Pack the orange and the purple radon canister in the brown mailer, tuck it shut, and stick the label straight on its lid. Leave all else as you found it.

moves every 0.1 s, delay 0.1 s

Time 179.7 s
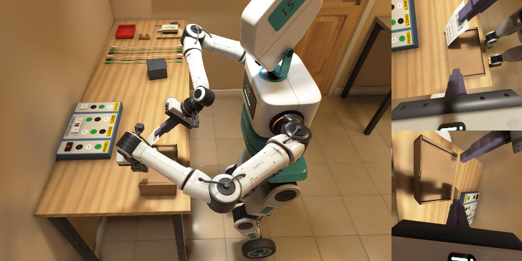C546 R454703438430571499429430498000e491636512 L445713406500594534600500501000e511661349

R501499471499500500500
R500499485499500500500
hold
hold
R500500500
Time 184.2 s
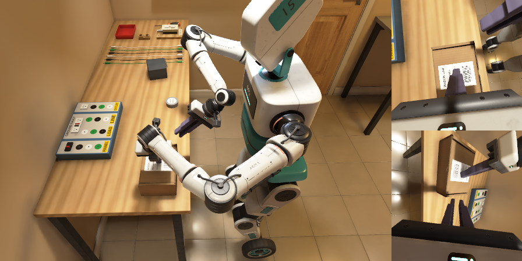C546 R474711449430572499428430499014e491637514 L455727427500594534600500501000e509666352

L531495500
L526506500
L510516500
L501514500
L500506500
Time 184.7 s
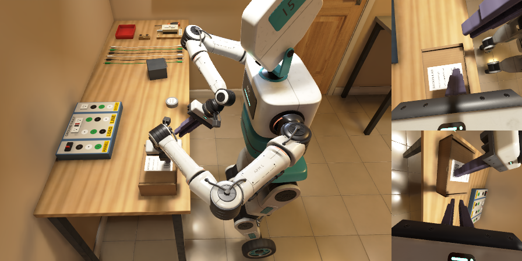C546 R474711449430572499428430499014e491637514 L464727427500594534600500501000e513667347

hold
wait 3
R498500500
hold
hold
hold
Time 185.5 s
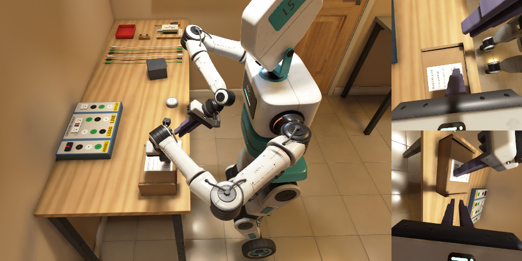C546 R474711449430572499428430499014e491637514 L464727427499594535600500501000e513667347

R498497505500500500540 L500495500499500499540
R497492510500500500540 L500484499499500499540
R497489513500500500540 L499478493500500500540
R498489513500500500540 L500479484500500500540
R498490513500500500540 L499476474500500500540
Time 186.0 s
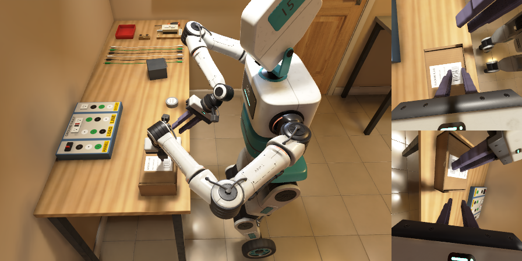C546 R472707454430572499428430499040e491635519 L464721425500594534600499501040e513664346

R497490513500500500540 L499471468500500500540
R497490513 L500468466500500500521
R498492511 L500470468
R498496506 L500477475
R499499502 L500484483500501500500
